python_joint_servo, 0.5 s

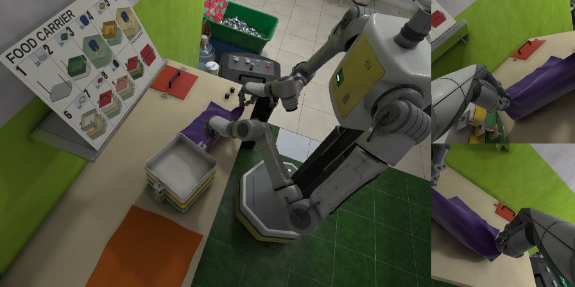R joints 5 22 -59 128 -35 -103 75, 427 -136 943, 19 -8 -98, 90 -37 20, 0, tips 17 41 134, 24 53 135, 6 51 135, -11 51 131. L joints 21 33 -51 119 10 -61 38, 555 63 943, 17 -11 -98, -83 52 -20, 0, tips 17 -41 135, 24 -53 135, 6 -53 134, -11 -52 132. Torso joints 862. Base. Camera 616 692 1817, -7 -55 -83, -99 -7 14
right.servo_j([0.083, 0.384, -1.034, 2.233, -0.605, -1.800, 1.303])
right.gripper.move(0.000)
right.move_thumb(0.017, 0.041, 0.134)
right.move_index(0.024, 0.053, 0.135)
right.move_middle(0.006, 0.051, 0.135)
right.move_ring(-0.011, 0.051, 0.131)
left.servo_j([0.371, 0.574, -0.898, 2.076, 0.168, -1.067, 0.655])
left.gripper.move(0.000)
left.move_thumb(0.017, -0.041, 0.135)
left.move_index(0.024, -0.053, 0.135)
left.move_middle(0.006, -0.053, 0.134)
left.move_ring(-0.011, -0.052, 0.132)
torso.move(0.862)
base.move(0.000, 0.000, 0.000)

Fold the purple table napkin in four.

right.servo_j([0.100, 0.396, -0.998, 2.211, -0.563, -1.765, 1.296])
right.move_thumb(0.018, 0.057, 0.128)
right.move_index(0.022, 0.042, 0.131)
right.move_middle(0.006, 0.046, 0.133)
right.move_ring(-0.011, 0.052, 0.131)
left.servo_j([0.396, 0.554, -0.894, 2.026, 0.181, -1.047, 0.650])
left.move_thumb(0.019, -0.062, 0.127)
left.move_index(0.022, -0.044, 0.131)
left.move_middle(0.006, -0.050, 0.133)
left.move_ring(-0.012, -0.052, 0.132)
